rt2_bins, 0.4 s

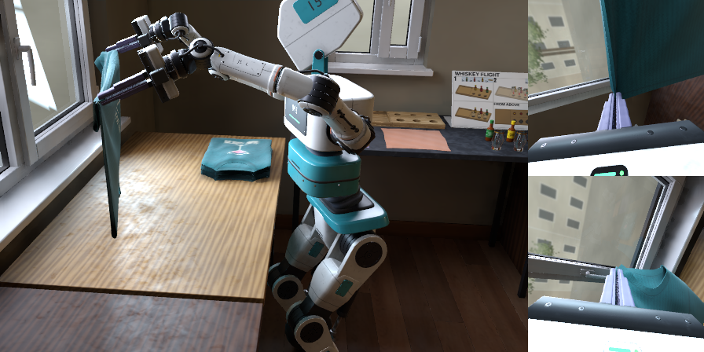R 693 -353 1298, 86 -36 -36, -39 1 -92, 4. L 730 266 1299, 93 -1 -38, -38 2 -93, 3. Base. Camera 731 1595 1651, -27 -88 -39, -96 28 2

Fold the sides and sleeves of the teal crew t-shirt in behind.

0 147 170 128 128 128 144 250 110 171 128 127 128 144 251 128 128 113
